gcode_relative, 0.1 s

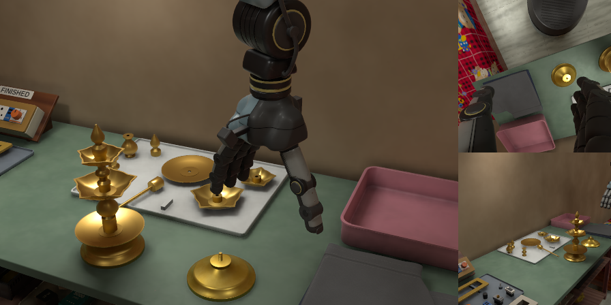R 588 -167 286, 0 0 -100, -6 100 0, 152, tips 0 -92 176, 30 90 178, 0 90 178, -30 90 178. Base. Camera 47 -746 780, 55 69 -46, 78 -63 -2

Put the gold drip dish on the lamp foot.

G91 G1 X8.4 Y21.4 Z3.4 A0.0 B0.0 C1.1 S152.3
